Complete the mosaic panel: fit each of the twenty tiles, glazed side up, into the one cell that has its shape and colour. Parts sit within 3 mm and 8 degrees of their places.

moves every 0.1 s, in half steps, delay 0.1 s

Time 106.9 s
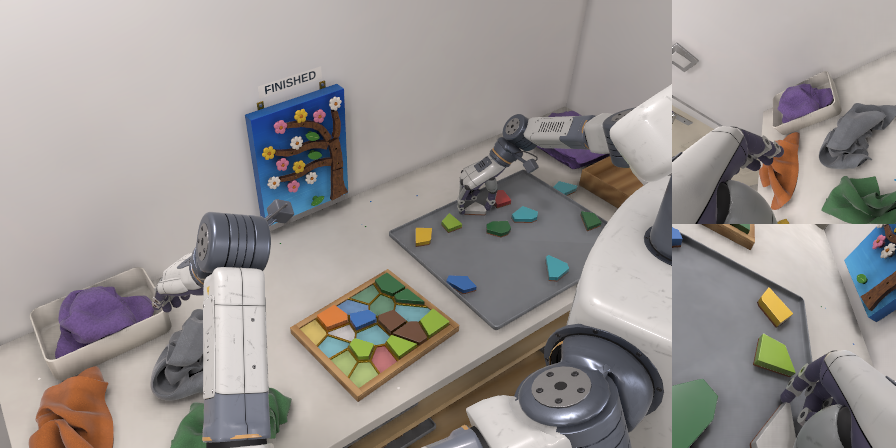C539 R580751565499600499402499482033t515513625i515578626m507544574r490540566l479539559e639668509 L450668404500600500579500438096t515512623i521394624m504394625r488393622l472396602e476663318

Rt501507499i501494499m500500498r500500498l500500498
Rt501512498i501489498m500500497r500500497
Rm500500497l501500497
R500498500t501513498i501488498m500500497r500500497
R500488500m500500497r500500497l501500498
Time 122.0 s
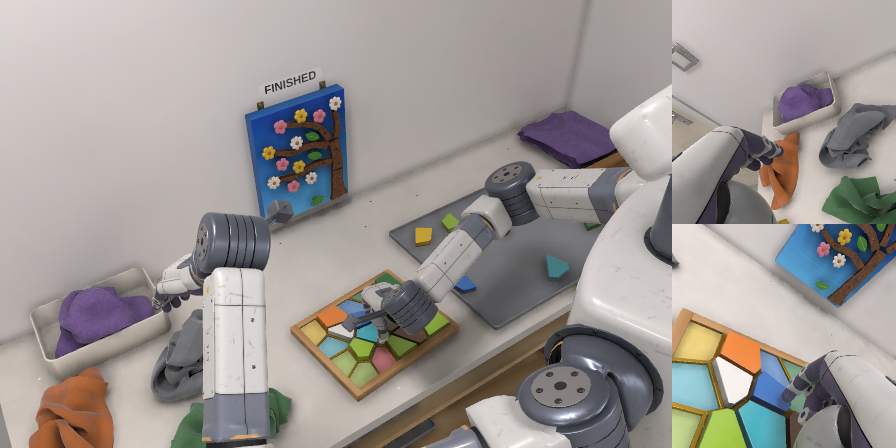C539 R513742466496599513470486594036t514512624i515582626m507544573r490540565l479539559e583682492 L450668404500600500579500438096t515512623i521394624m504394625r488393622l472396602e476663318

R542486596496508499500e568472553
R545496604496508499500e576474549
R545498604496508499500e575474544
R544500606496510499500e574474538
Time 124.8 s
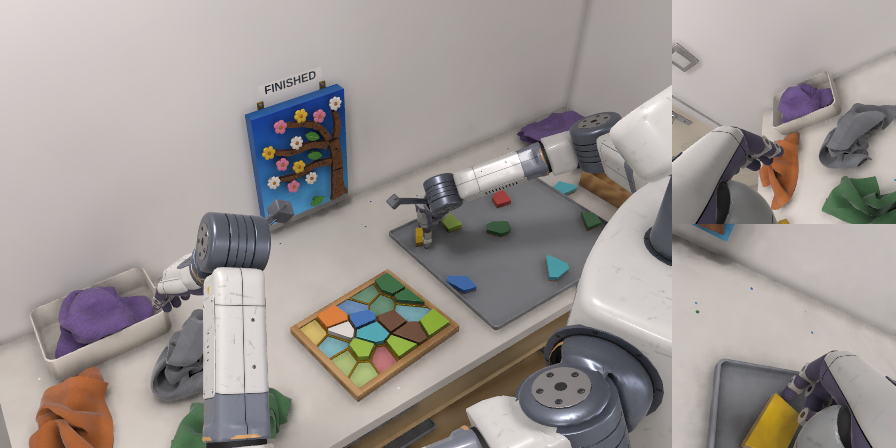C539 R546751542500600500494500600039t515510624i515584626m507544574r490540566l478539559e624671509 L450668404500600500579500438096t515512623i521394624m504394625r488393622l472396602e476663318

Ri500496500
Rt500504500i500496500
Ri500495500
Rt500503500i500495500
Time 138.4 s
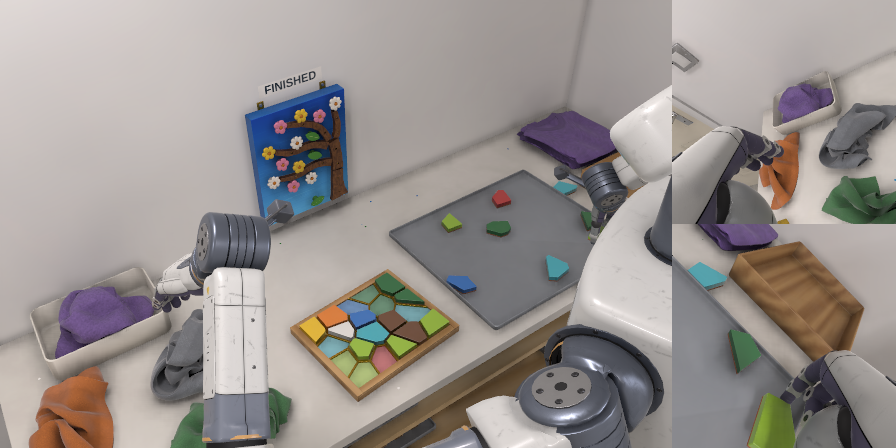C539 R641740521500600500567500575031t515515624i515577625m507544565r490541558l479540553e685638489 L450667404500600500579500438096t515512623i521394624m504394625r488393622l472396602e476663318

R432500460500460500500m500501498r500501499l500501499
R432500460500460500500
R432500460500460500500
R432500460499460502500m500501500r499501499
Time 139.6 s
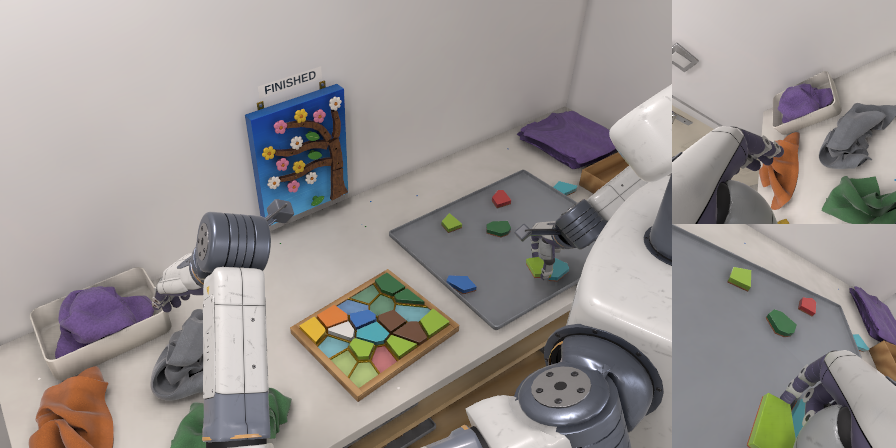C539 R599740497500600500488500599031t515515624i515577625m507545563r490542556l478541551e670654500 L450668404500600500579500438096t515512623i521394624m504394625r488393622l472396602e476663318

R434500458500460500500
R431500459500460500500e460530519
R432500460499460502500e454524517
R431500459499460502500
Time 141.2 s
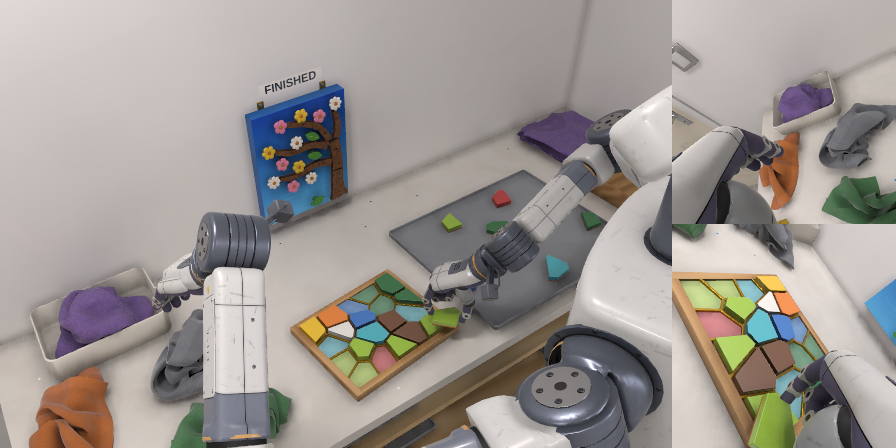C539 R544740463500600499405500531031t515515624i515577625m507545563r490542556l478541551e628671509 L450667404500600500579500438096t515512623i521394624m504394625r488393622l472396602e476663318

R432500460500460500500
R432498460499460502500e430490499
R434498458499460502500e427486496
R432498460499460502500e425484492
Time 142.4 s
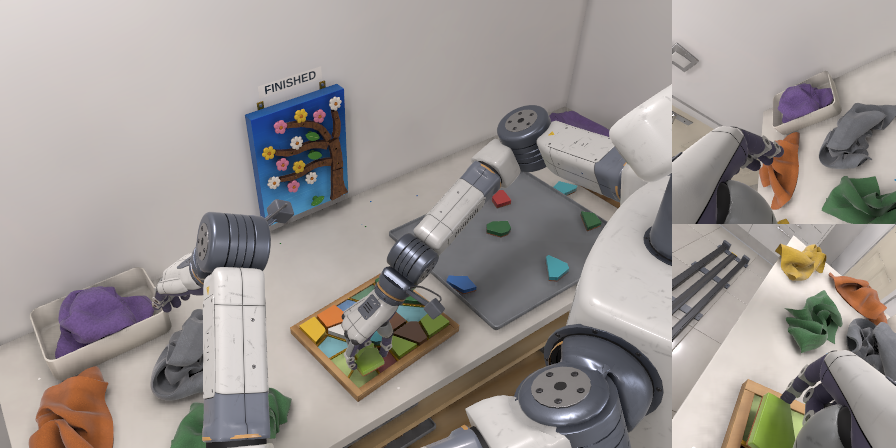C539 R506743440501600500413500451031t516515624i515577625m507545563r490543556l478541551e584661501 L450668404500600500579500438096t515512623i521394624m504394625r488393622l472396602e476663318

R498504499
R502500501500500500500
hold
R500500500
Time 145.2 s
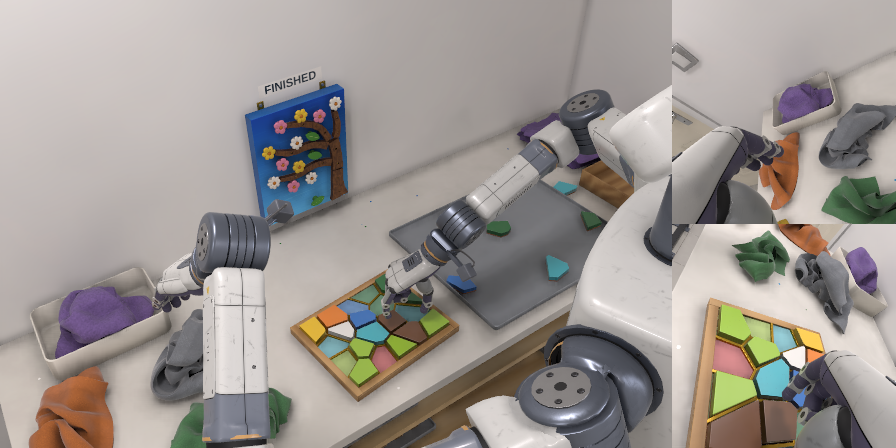C539 R532740473500600499400500491039t515510624i515584625m506544574r490540566l478539560e624660512 L450667404500600500579500438096t515512623i521394624m504394625r488393622l472396602e476663318

R575500592501536498500
R575502592501538498500
R575502589500538500500
R574500591500538500500
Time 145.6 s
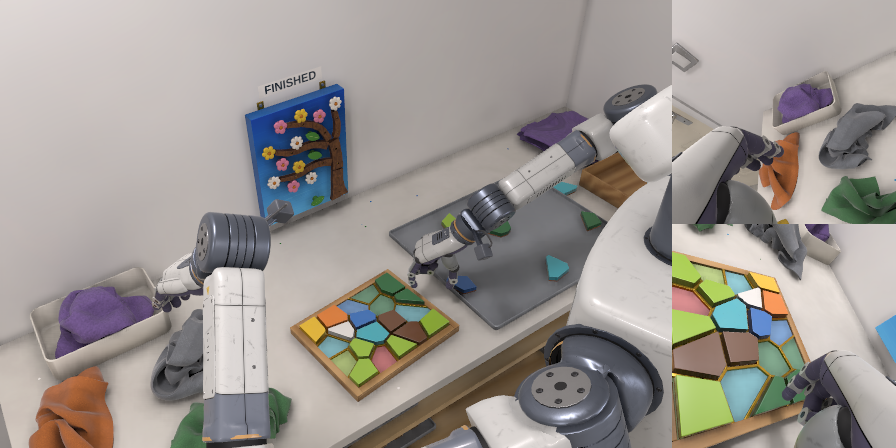C539 R547740491500600500402500518039t515510624i515584625m506544574r490540566l478539560e643658510 L450668404500600500579500438096t515512623i521394624m504394625r488393622l472396602e476663318

R575500592500536500500
R575500592500536500500
R575502592500538500500
R575500592500538500500
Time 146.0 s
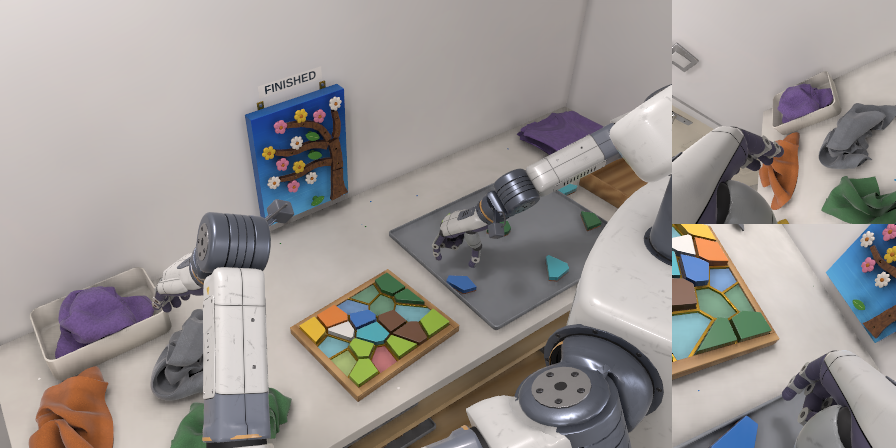C539 R562740510500600499410500543039t515510624i515584625m506544574r490540566l478539560e659654506 L450668404500600500579500438096t515512623i521394624m504394625r488393622l472396602e476663318

R574500591501538498500
R575500592501538498500
R574500594500538500500
R574502594500536500500
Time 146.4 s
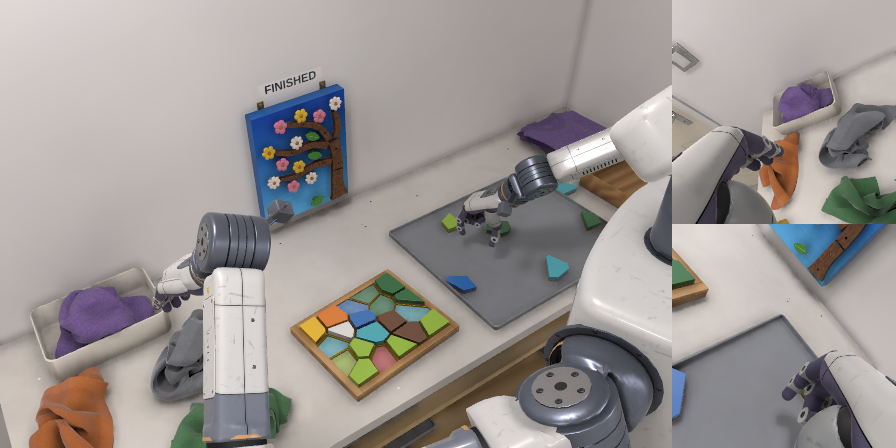C539 R577740529500600499424500565039t515510624i515584625m506544574r490540566l478539560e668651502 L450668404500600500579500438096t515512623i521394624m504394625r488393622l472396602e476663318

R570508585500536500500
R564514578501538498500
R547520557501534498500
R527524534501528498500
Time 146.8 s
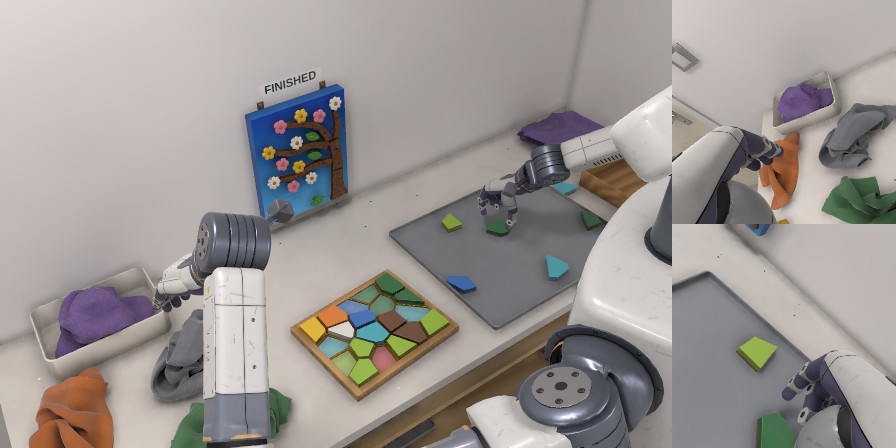C539 R590742544500600499443501582039t515510624i515584625m506544574r490540566l478539560e671650500 L450667404500600500579500438096t515512623i521394624m504394625r488393622l472396602e476663318

R512520514500520500500
hold
R502504501
hold
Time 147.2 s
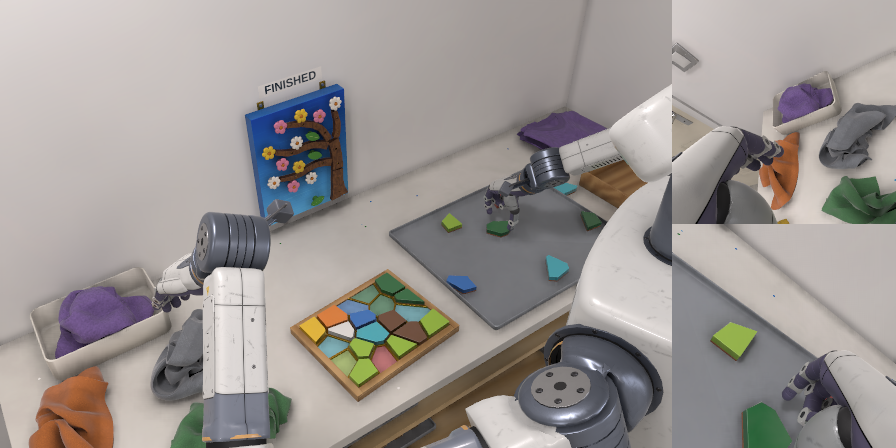C539 R592745546500600499450501587039t515510624i515584625m506544574r490540566l478539560e670651501 L450668404500600500579500438096t515512623i521394624m504394625r488393622l472396602e476663318

R500500500
R500502500
R500516500503498500500
R498532499
R498534499
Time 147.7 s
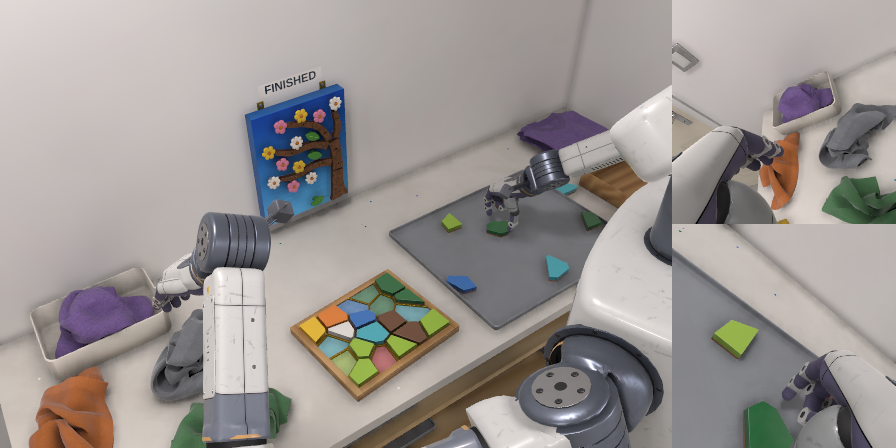C539 R592748546500600500450500586039t515510624i515584625m506544574r490540566l478539560e668652501 L450667404500600500579500438096t515512623i521394624m504394625r488393622l472396602e476663318

R498526499
R500514500
hold
hold
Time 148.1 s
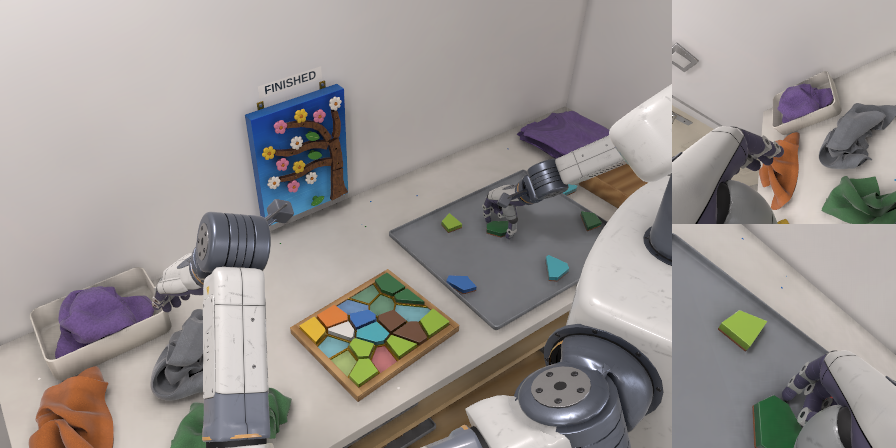C539 R592752546500600500449500586039t515510624i515584625m506544574r490540566l478539560e667654502 L450668404500600500579500438096t515512623i521394624m504394625r488393622l472396602e476663318

Rt500505500i500495500
hold
Ri500495500
Rt500504500i500495500
Ri500495500
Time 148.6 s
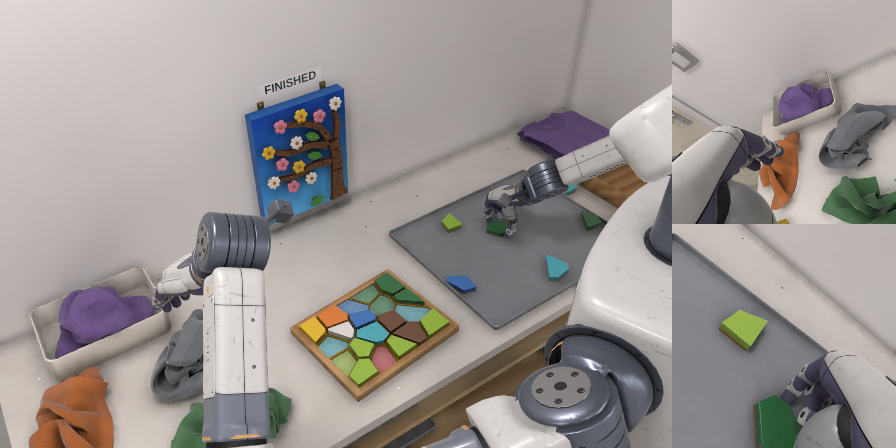C539 R592752546500600500449500586032t515515624i515579625m506544574r490540566l478539560e667654502 L450668404500600500579500438096t515512623i521394624m504394625r488393622l472396602e476663318

Rt500503500i500495500
Ri500497500m500500499
Rt501507499i501493499m500500497r500501498l501501498
Rt501512498i501489498r500500497
Rm500500497l501501497
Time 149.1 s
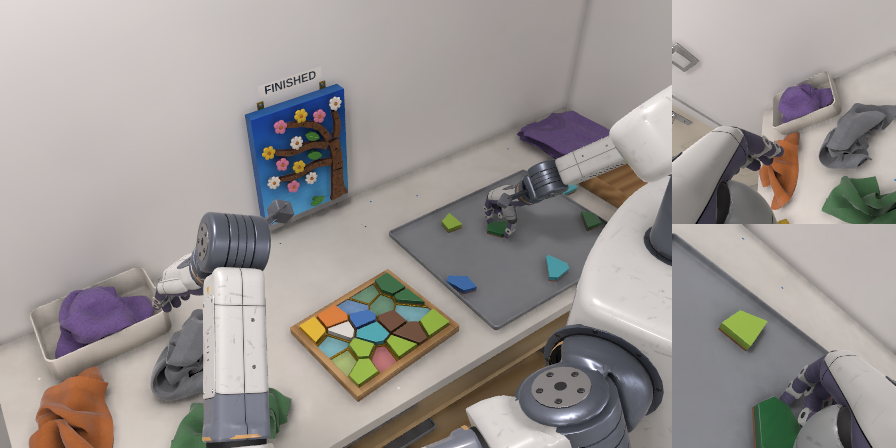C539 R592752546500600500449500586028t515516624i515576625m506544572r490540564l479539558e667654502 L450668404500600500579500438096t515512623i521394624m504394625r488393622l472396602e476663318

R500498500t501512498i501488498m500500497r500500497
R500486500m500500497r500500497l500500498
R498472499500498500500m500500497r500500497l500500498
R486454489500492500500m500500497r500500497l500500498
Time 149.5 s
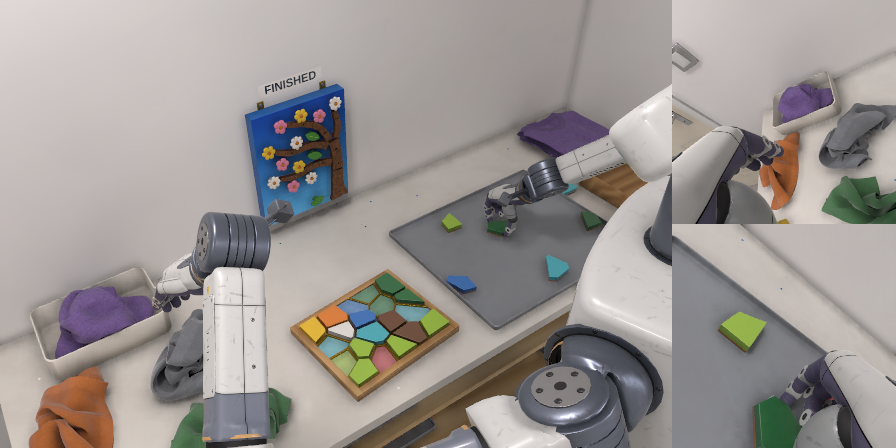C539 R591749546500600500449500586028t515517624i515576625m506544568r490540561l479540555e668653502 L450668404500600500579500438096t515512623i521394624m504394625r488393622l472396602e476663318

R467444474500484500500
R443454453500478500500m500500497r500501497l500501498
R425470436500474500500
R413486427500472500500m500500497l500501498
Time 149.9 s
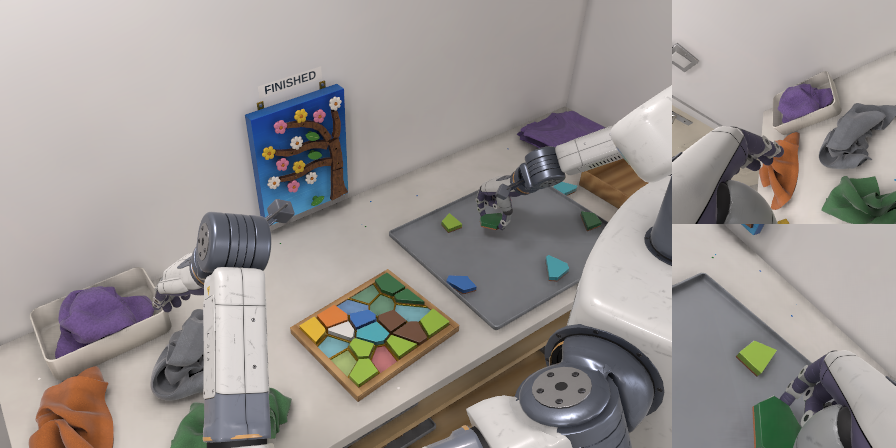C539 R581740537500600501438499578028t515517624i515576625m506544565r490541558l478541553e668652502 L450667404500600500579500438096t515512623i521394624m504394625r488393622l472396602e476663318

R410496427500472500500
R410502427500472500500m500501498r500501499l500501498
R413502427500472500500e440518524
R411500425500472500500e436518523
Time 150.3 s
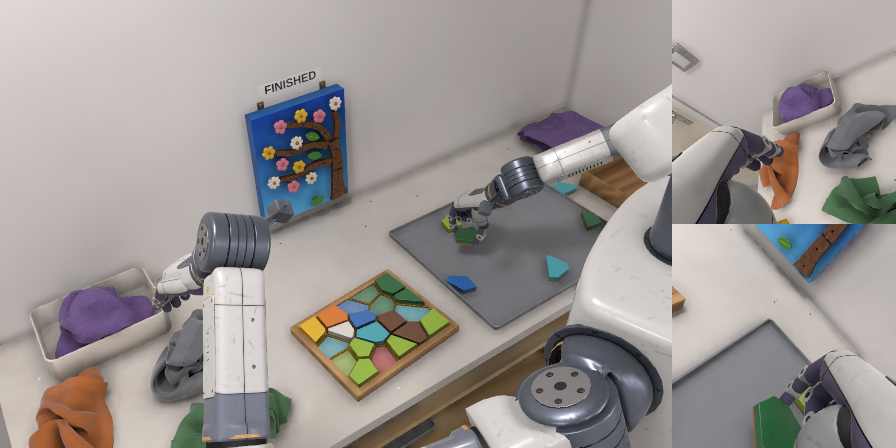C539 R563740522500600501424499564028t515517624i515576625m506545563r490542557l478542551e658656506 L450667404500600500579500438096t515512623i521394624m504394625r488393622l472396602e476663318

R411498425500474500500r499501499
R413500427497474500500
R413500427499472502500
R411500428500472500500
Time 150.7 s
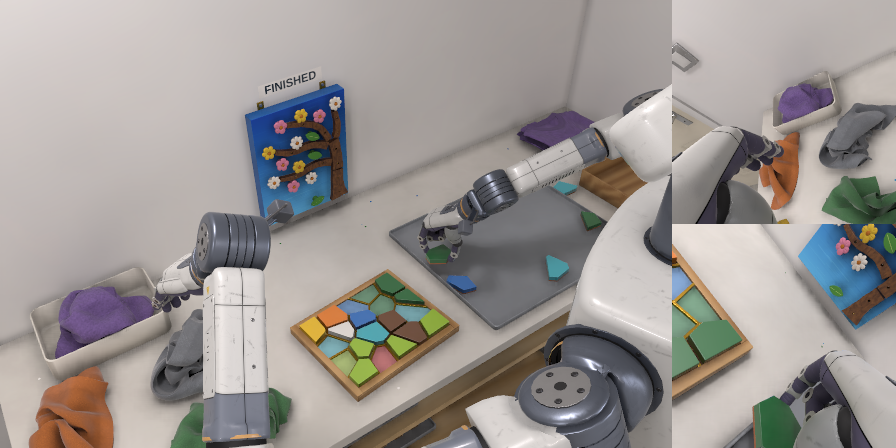C539 R546740507500600500413500549028t515517624i515576625m506545562r490542556l478542550e644661510 L450668404500600500579500438096t515512623i521394624m504394625r488393622l472396602e476663318

R411500425500472500500e411518509
R411500425500474500500e411514507
R413502427500472500500e408512501
R422508434500474500500
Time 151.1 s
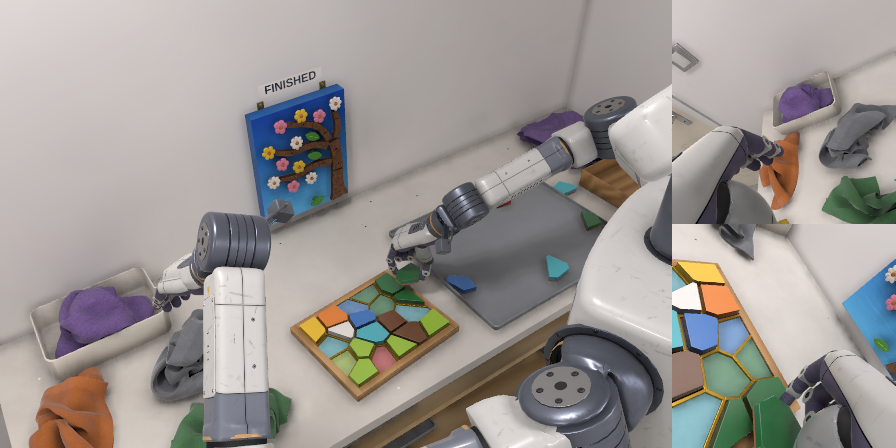C539 R527740492500600500405500531028t515517624i515576625m506545562r489542556l478542550e625665511 L450668404500600500579500438096t515512623i521394624m504394625r488393622l472396602e476663318

R433512445499474502500
R454518461499476502500
R473518479499478502500
R489512491
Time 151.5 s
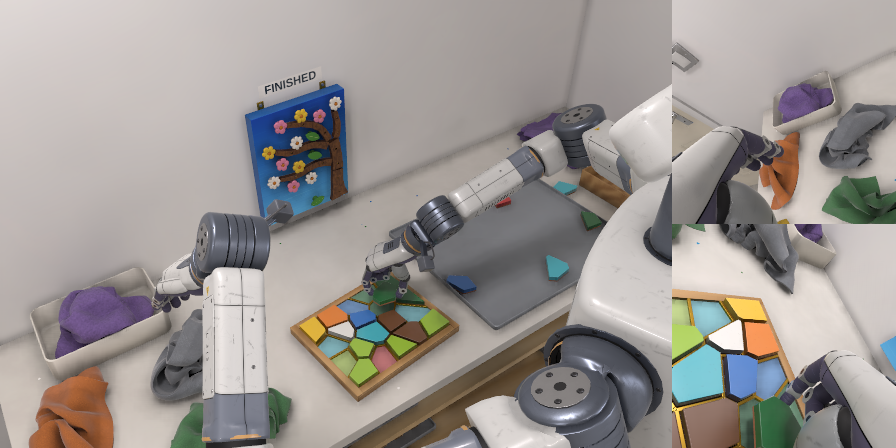C539 R517743484500600500401500514028t515517624i515576625m506545562r489542556l478542550e614667510 L450668404500600500579500438096t515512623i521394624m504394625r488393622l472396602e476663318

R498504499502496501500
hold
R502498501500500500500
hold
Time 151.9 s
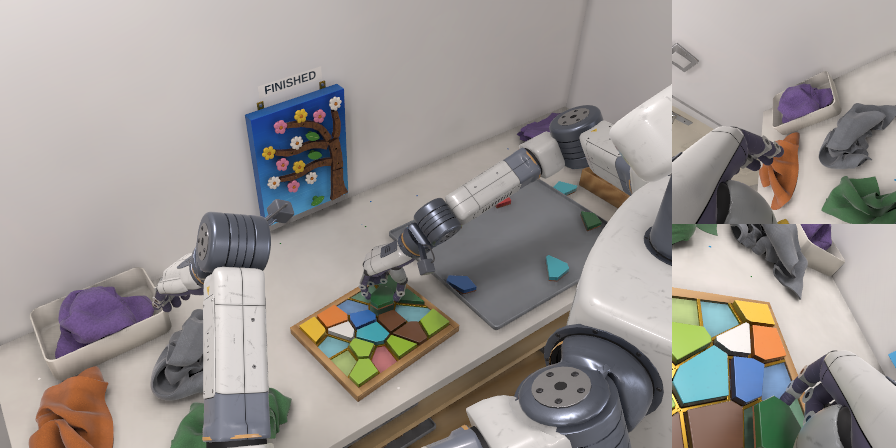C539 R517744484499600500401499512028t515517624i515576625m506545562r489542556l478542550e614667510 L450667404500600500579500438096t515512623i521394624m504394625r488393622l472396602e476663318

R500500500
R500508500
R500518500500502500500
R500524500500504497500
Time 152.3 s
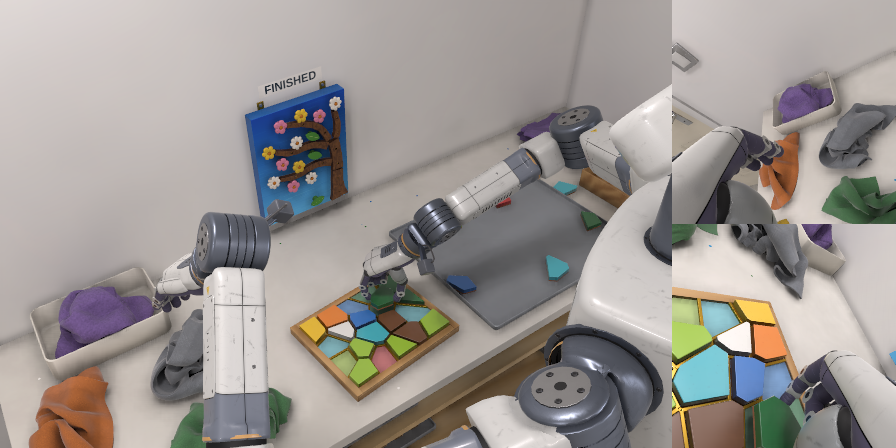C539 R517745484500600500401500513028t515517624i515576625m506545562r489542556l478542550e614668509 L450668404500600500579500438096t515512623i521394624m504394625r488393622l472396602e476663318

R498520499
R498514499t500506499i501494499
Rt499500500i500499500
Rt500498500i500502500
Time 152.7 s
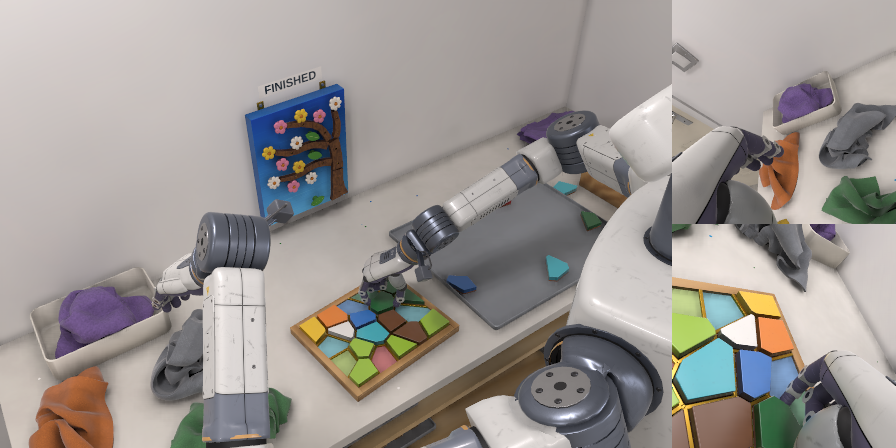C539 R517748483501600500401501514029t515516624i515576625m506545562r489542556l478542550e613670509 L450668404500600500579500438096t515512623i521394624m504394625r488393622l472396602e476663318

Rt500496500i500504500
Ri500504500
Ri500504500m500500501
Ri500502500m500499505r500498503l500499501
Rm500498507r500498506l501498505
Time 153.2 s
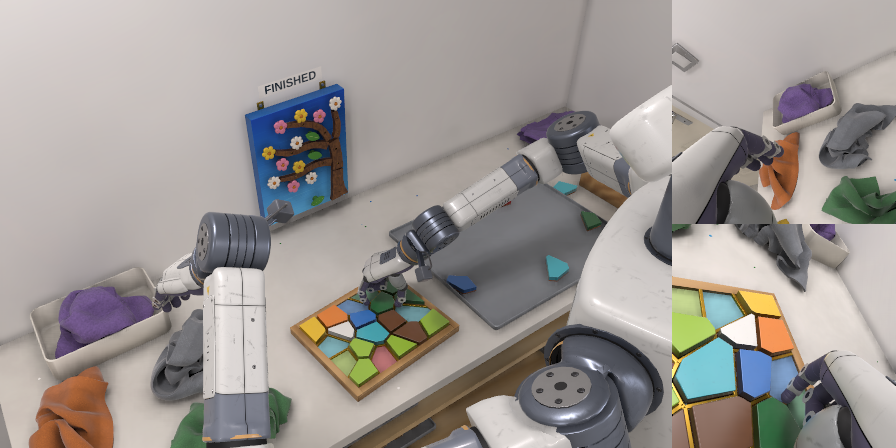C539 R517748484501600500401501514036t514512624i515581625m506545563r489542556l478542550e613670509 L450668404500600500579500438096t515512623i521394624m504394625r488393622l472396602e476663318

R500494500m500498508r500499505l501497505
R500482500m500500506r500500503l501499506
R504472501500496500500m500501504r500500502
R510470503499486502500m500501503r500500502
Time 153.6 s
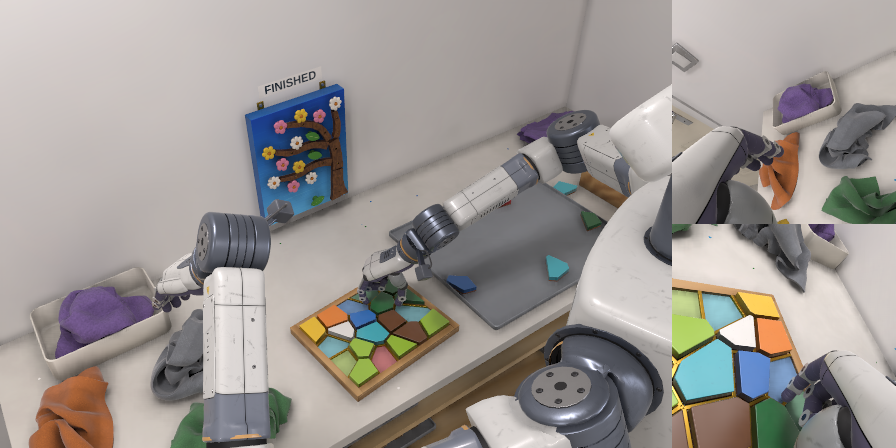C539 R517746484501600500401501514035t515512624i515581625m506543572r490541562l479539557e614668509 L450668404500600500579500438096t515512623i521394624m504394625r488393622l472396602e476663318

R518472506500476500500r500500502l500500502e519462512
R525480510500468500500r500500502e520454513
R530486511500462500500r500500502
R534492511500460500500r500500502
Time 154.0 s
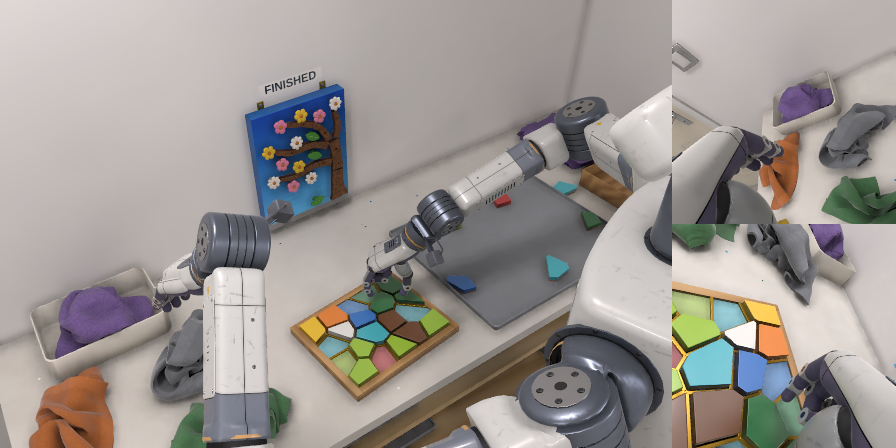C539 R521741485500600500400500496035t515512624i515581625m506544574r490540564l478539559e618660512 L450668404500600500579500438096t515512623i521394624m504394625r488393622l472396602e476663318

R534492511500460500500
R536494513500462500500
R536496513500460500500
R536500513498460499500
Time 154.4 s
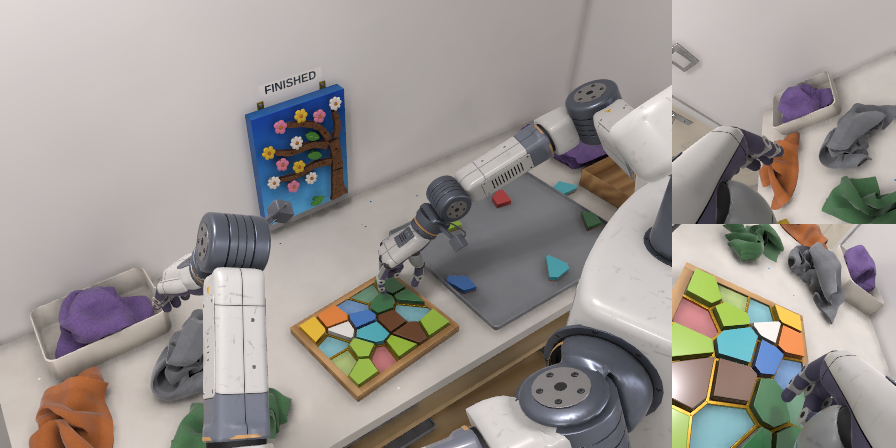C539 R528740487500600501405500469036t515512624i515581625m506544574r490540566l478539559e622655513 L450667404500600500579500438096t515512623i521394624m504394625r488393622l472396602e476663318

R534500511498460499500
R536500513500460500500
R537500511500460500500
R537500511500460500500
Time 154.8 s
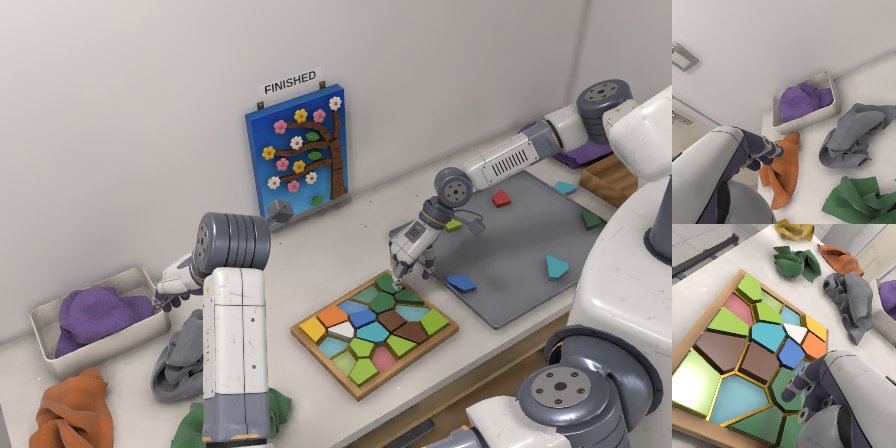C539 R535740490500600501417500444036t515512624i515581625m506544574r490540566l478539559e628657512 L450668404500600500579500438096t515512623i521394624m504394625r488393622l472396602e476663318

R536500513500460500500e511506499
R536500513500460500500e508502499
R536500513500460500500e506504499
R534500511500460500500e503504500
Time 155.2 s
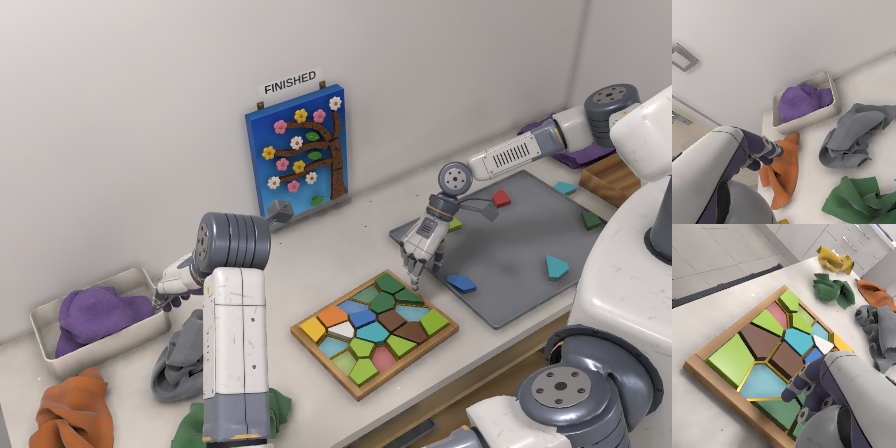C539 R542740492500600501435500424036t515512624i515581625m506544574r490540566l478539559e630658512 L450667404500600500579500438096t515512623i521394624m504394625r488393622l472396602e476663318

R534502511498460499500
R536500513498460499500
R536504513500460500500
R536504513500462500500
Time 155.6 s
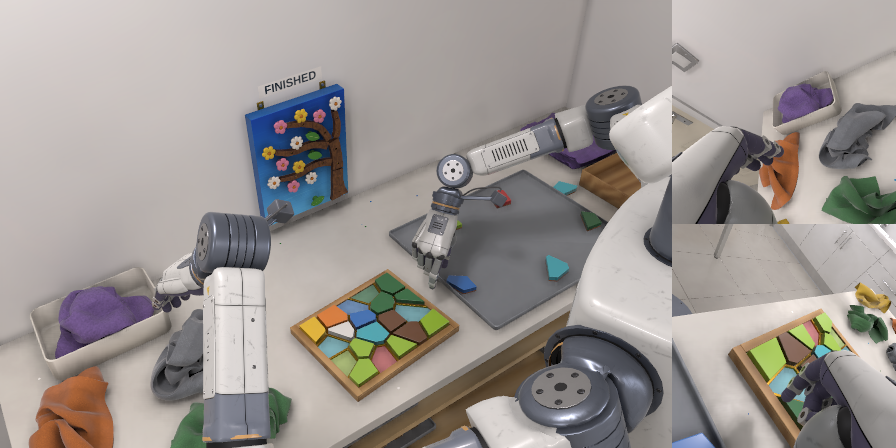C539 R550740495500600500459500409036t515512624i515581625m506544574r490540566l478539559e630659512 L450668404500600500579500438096t515512623i521394624m504394625r488393622l472396602e476663318

R534504511500462500500
R534504511500460500500
R534508511501460498500
R534512511501462498500e486496502
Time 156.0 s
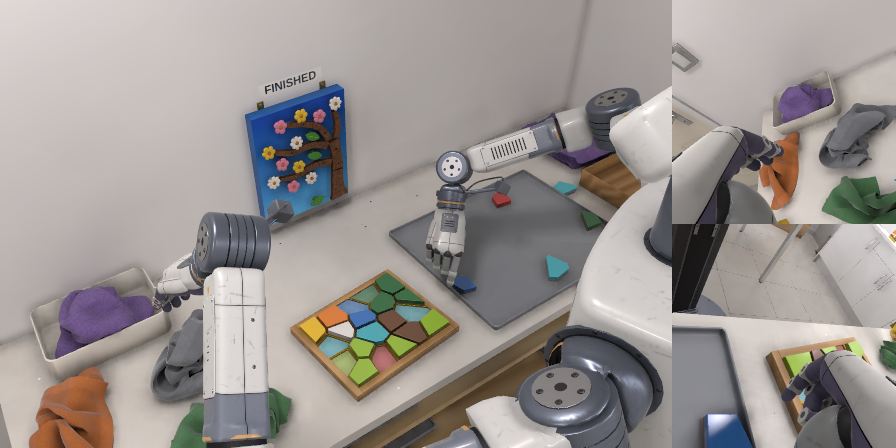C539 R557741497499600500486500401036t515512624i515581625m506544574r490540566l478539559e630660512 L450667404500600500579500438096t515512623i521394624m504394625r488393622l472396602e476663318

R528518509501466498500e484500500
R521520509500470500500
R512518504500480500500
hold
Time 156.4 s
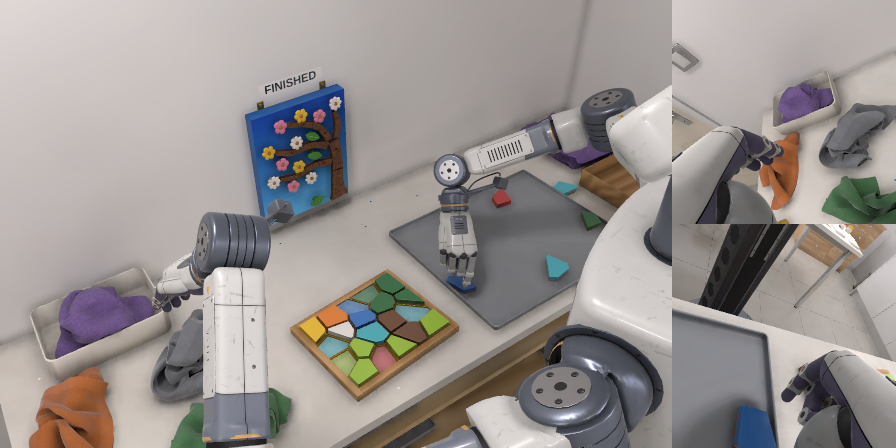C539 R562744499499600500508500400036t515512624i515581625m506544574r490540566l478539559e627661512 L450668404500600500579500438096t515512623i521394624m504394625r488393622l472396602e476663318

hold
hold
R488508509506500499500
R476514517510500500500
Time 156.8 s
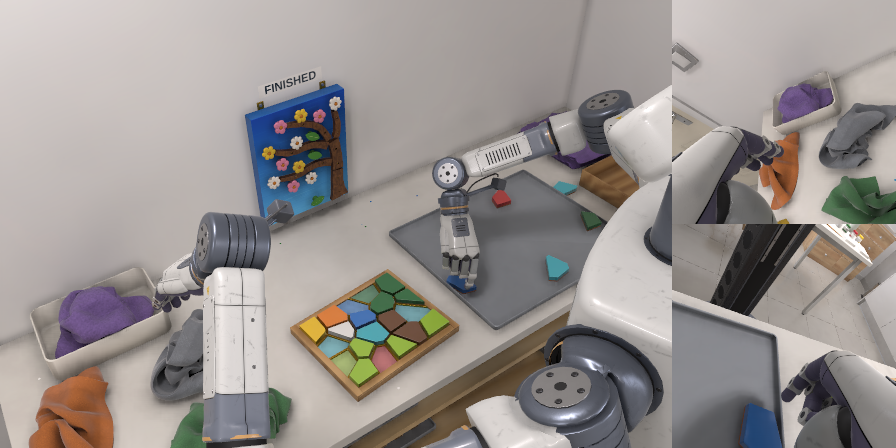C539 R562745500500600502510502401036t515512624i515581625m506544574r490540566l478539559e626661512 L450667404500600500579500438096t515512623i521394624m504394625r488393622l472396602e476663318

R466514524513502500500
R463508524514502501500
R475508516
R491512505504500501500
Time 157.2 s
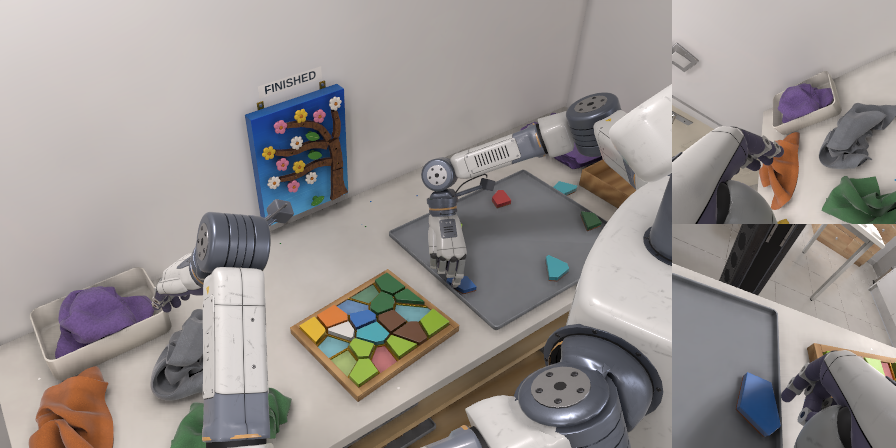C539 R555748504499600510510510401036t515512624i515581625m506544574r490540566l478539559e620662511 L450668404500600500579500438096t515512623i521394624m504394625r488393622l472396602e476663318

R503512500
R506506502
R509502507
R514502508
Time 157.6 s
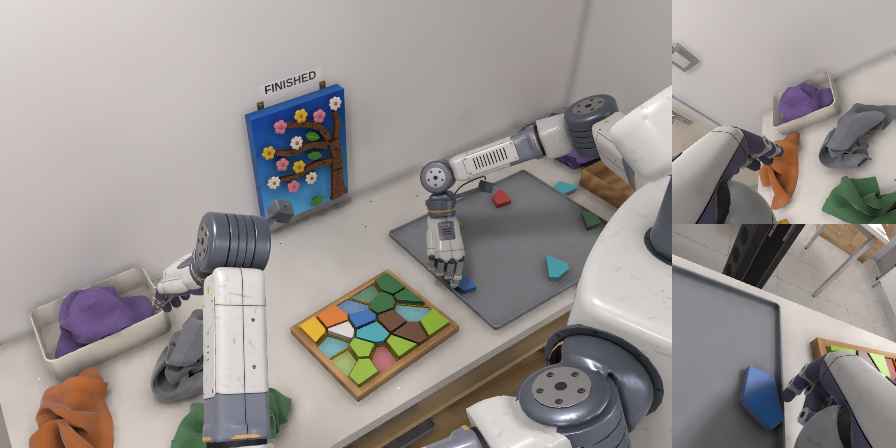C539 R556749505499599510510510401036t515512624i515582625m506544574r490540566l478539559e621663511 L450667404500600500579500438096t515512623i521394624m504394625r488393622l472396602e476663318

R517502511
R517502511
R512502507e506492502
R508500503
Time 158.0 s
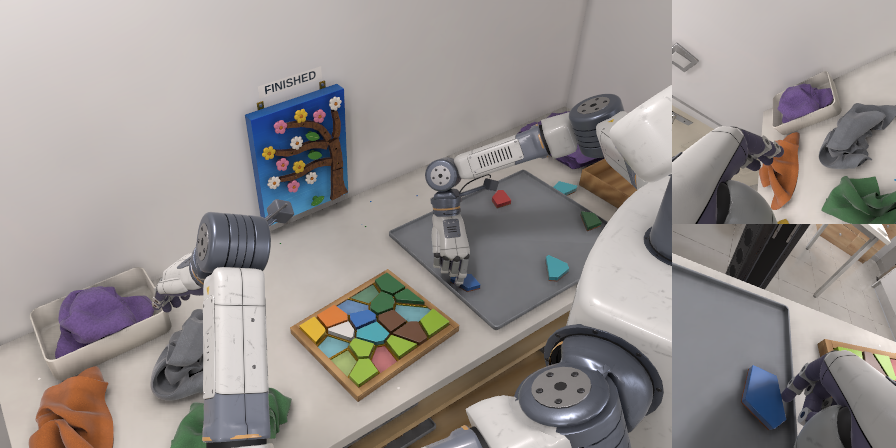C539 R559749507499599510510510401036t515512624i515582625m506544574r490540566l478539559e623662512 L450668404500600500579500438096t515512623i521394624m504394625r488393622l472396602e476663318

R502492501
R502484497
R519480482491500498500
R538482471481500498500
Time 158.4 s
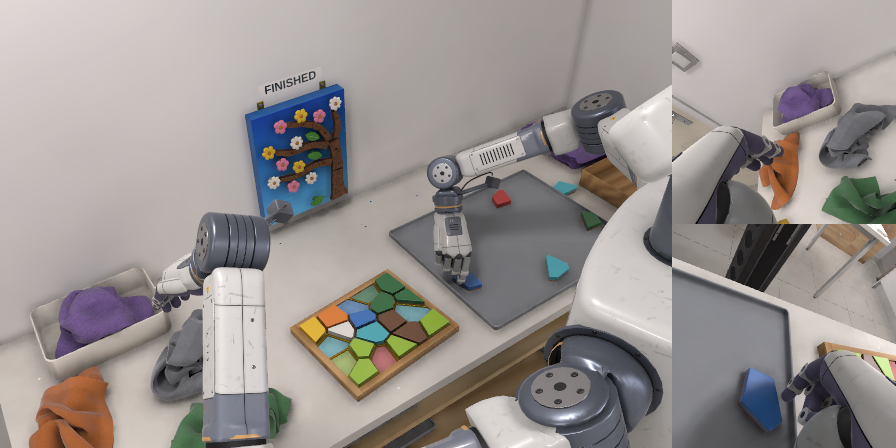C539 R561747506500600508510508401036t515512624i515582625m506544574r490540566l478539559e625661512 L450668404500600500579500438096t515512623i521394624m504394625r488393622l472396602e476663318

R535488474483500499500
R520492485490500500500
R506496492
hold
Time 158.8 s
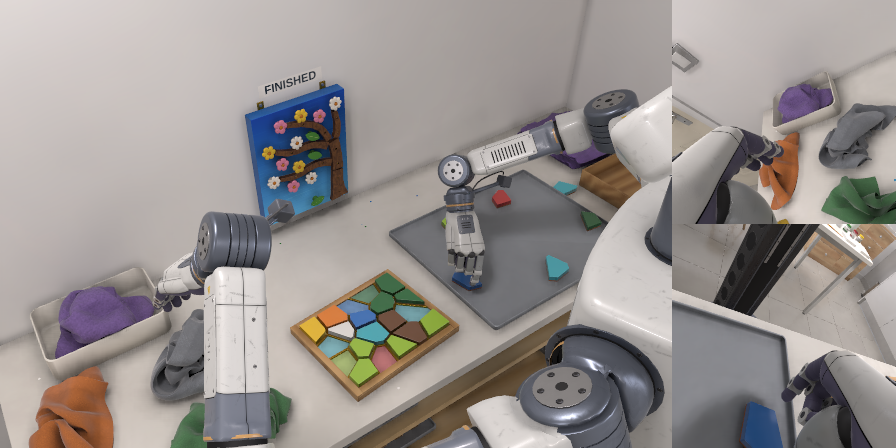C539 R566745501500600500510500400036t515512624i515582625m506544574r490540566l478539559e630661512 L450667404500600500579500438096t515512623i521394624m504394625r488393622l472396602e476663318

hold
hold
hold
hold
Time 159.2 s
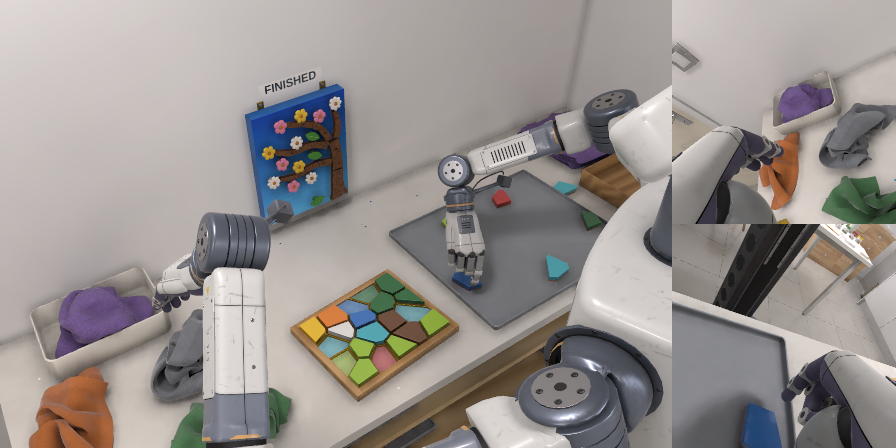C539 R566745501500600500510500400036t515512624i515582625m506544574r490540566l478539559e630661512 L450667404500600500579500438096t515512623i521394624m504394625r488393622l472396602e476663318

R500518500500504500500
R500534500500506500500
R502536501
R500526500
